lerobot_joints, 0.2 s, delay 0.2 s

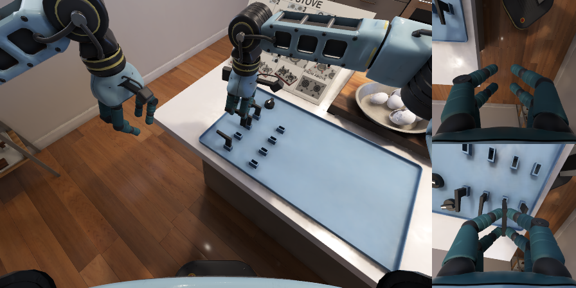R joints 102 21 -102 81 -78 84 82, 519 -64 123, 0 0 -100, -92 40 0, 1, tips 19 -7 130, 19 10 131, -19 8 131, -19 -9 131. L joints 89 51 -72 115 -83 105 -151, 417 176 197, 0 -1 -100, -80 60 -1, 20, tips 19 18 131, 19 -18 131, -19 -18 131, -19 18 131. Torso joints 751. Base. Head 0 55. Camera 127 1 525, 57 0 -82, 0 -100 0
{"right_j1.pos": 101.5, "right_j2.pos": 20.8, "right_j3.pos": -102.2, "right_j4.pos": 80.7, "right_j5.pos": -78.2, "right_j6.pos": 83.7, "right_j7.pos": 81.7, "right_grip.pos": 1, "right_thumb_x.pos": 19.1, "right_thumb_y.pos": -7.1, "right_thumb_z.pos": 129.9, "right_index_x.pos": 18.6, "right_index_y.pos": 9.7, "right_index_z.pos": 130.8, "right_middle_x.pos": -18.6, "right_middle_y.pos": 7.9, "right_middle_z.pos": 130.6, "right_ring_x.pos": -18.6, "right_ring_y.pos": -9.1, "right_ring_z.pos": 130.5, "left_j1.pos": 89.3, "left_j2.pos": 50.6, "left_j3.pos": -71.7, "left_j4.pos": 115.1, "left_j5.pos": -82.8, "left_j6.pos": 105.4, "left_j7.pos": -151.4, "left_grip.pos": 18, "left_thumb_x.pos": 18.8, "left_thumb_y.pos": 18.3, "left_thumb_z.pos": 131.3, "left_index_x.pos": 18.6, "left_index_y.pos": -17.6, "left_index_z.pos": 131.0, "left_middle_x.pos": -18.6, "left_middle_y.pos": -18.2, "left_middle_z.pos": 131.0, "left_ring_x.pos": -18.6, "left_ring_y.pos": 18.3, "left_ring_z.pos": 131.3, "t1.pos": 750.8, "forward.pos": 0.0, "left.pos": 0.0, "turn_left.pos": 0.0, "pan.pos": 0.1, "tilt.pos": 55.0}

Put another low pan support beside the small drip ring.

{"right_j1.pos": 105.4, "right_j2.pos": 33.0, "right_j3.pos": -98.0, "right_j4.pos": 94.8, "right_j5.pos": -76.9, "right_j6.pos": 89.4, "right_j7.pos": 43.0, "right_grip.pos": 0, "right_thumb_x.pos": 18.9, "right_thumb_y.pos": 22.1, "right_thumb_z.pos": 108.9, "right_index_x.pos": 18.6, "right_index_y.pos": -33.2, "right_index_z.pos": 93.2, "right_middle_x.pos": -18.6, "right_middle_y.pos": -33.8, "right_middle_z.pos": 93.1, "right_ring_x.pos": -18.6, "right_ring_y.pos": 32.7, "right_ring_z.pos": 94.6, "left_j1.pos": 89.7, "left_j2.pos": 39.7, "left_j3.pos": -75.4, "left_j4.pos": 108.1, "left_j5.pos": -85.5, "left_j6.pos": 103.7, "left_j7.pos": -148.0, "left_grip.pos": 18, "left_thumb_x.pos": 18.8, "left_thumb_y.pos": 18.3, "left_thumb_z.pos": 131.2, "left_index_x.pos": 18.6, "left_index_y.pos": -17.6, "left_index_z.pos": 131.1, "left_middle_x.pos": -18.6, "left_middle_y.pos": -18.1, "left_middle_z.pos": 131.0, "left_ring_x.pos": -18.6, "left_ring_y.pos": 18.5, "left_ring_z.pos": 131.2, "t1.pos": 750.4, "forward.pos": 0.0, "left.pos": 0.0, "turn_left.pos": 0.0, "pan.pos": 0.1, "tilt.pos": 55.0}
